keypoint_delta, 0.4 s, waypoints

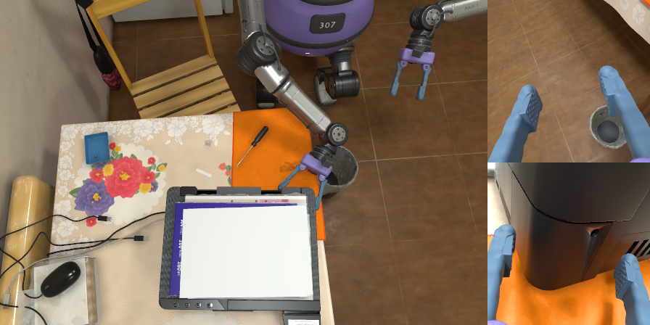R 138 1084 265, -50 17 -85, -86 0 51, 100. L 462 1017 562, -16 56 -81, -98 0 19, 60. Camera 1142, -2 95 32, 100 2 0

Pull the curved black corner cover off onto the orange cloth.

R484503489500499500500499500 L500500500
